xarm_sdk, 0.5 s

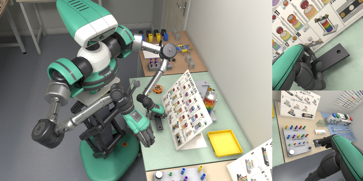R 475 -214 408, 0 0 -100, 100 0 0, 96, tips 15 -12 123, 21 106 124, 4 106 125, -13 107 122, -28 104 102. L 364 150 19, -1 0 -100, -72 -69 1, 22, tips 17 -21 106, 17 -72 107, 7 -45 63, -10 -42 57, -22 -41 51. Base. Camera 751 -634 1188, -40 56 -72, 80 60 2
right.set_servo_cartesian([474.9, -213.5, 407.7, -179.8, 0.0, 90.0])
right.set_gripper_position(850)
right.move_thumb(14.9, -12.0, 123.1)
right.move_index(21.1, 105.6, 124.2)
right.move_middle(4.0, 106.3, 125.3)
right.move_ring(-12.5, 106.7, 121.6)
right.move_little(-28.1, 104.4, 102.2)
left.set_servo_cartesian([364.3, 150.3, 19.1, 179.6, 0.4, -46.5])
left.set_gripper_position(195)
left.move_thumb(16.9, -21.2, 106.4)
left.move_index(16.7, -71.7, 107.3)
left.move_middle(6.6, -44.8, 62.7)
left.move_ring(-9.7, -41.7, 56.6)
left.move_little(-21.6, -40.9, 51.2)
base.move(0.0, 0.0, 0.0)

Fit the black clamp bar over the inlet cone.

right.set_servo_cartesian([474.8, -213.7, 407.7, -179.8, 0.0, 90.0])
left.set_servo_cartesian([372.8, 159.7, 112.7, 179.7, 0.3, -46.5])
left.set_gripper_position(59)
left.move_thumb(17.3, -28.6, 104.1)
left.move_index(17.8, -63.5, 104.8)
left.move_middle(6.6, -44.8, 62.6)
left.move_ring(-10.7, -42.5, 55.7)
left.move_little(-21.6, -41.8, 50.4)
base.move(-0.1, 0.1, 0.0)
